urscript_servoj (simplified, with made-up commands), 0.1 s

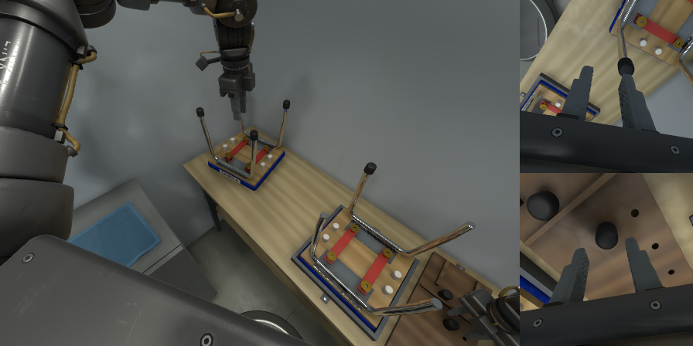R joints 79 70 -121 111 -52 -17 -3, 348 -469 73, 0 0 -100, -78 -63 0, 40. L joints 122 21 -126 81 -71 34 -125, 601 249 410, 0 -1 -100, 100 -2 0, 29. Torso joints 821. Base. Camera 124 25 753, 61 21 -76, 32 -95 0
right: servoj([1.3822, 1.2138, -2.1085, 1.9335, -0.9089, -0.2971, -0.0484])
right: rq_move(161)
left: servoj([2.1379, 0.3640, -2.2040, 1.4067, -1.2479, 0.5872, -2.1872])
left: rq_move(187)
set_torso([0.821])
set_base([0.000, 0.000, 0.0000])

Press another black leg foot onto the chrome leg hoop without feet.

right: servoj([1.3665, 1.2060, -2.1102, 1.9152, -0.8907, -0.2965, -0.0683])
left: servoj([2.1377, 0.3634, -2.2043, 1.4057, -1.2479, 0.5877, -2.1876])
set_base([0.000, 0.000, 0.0001])
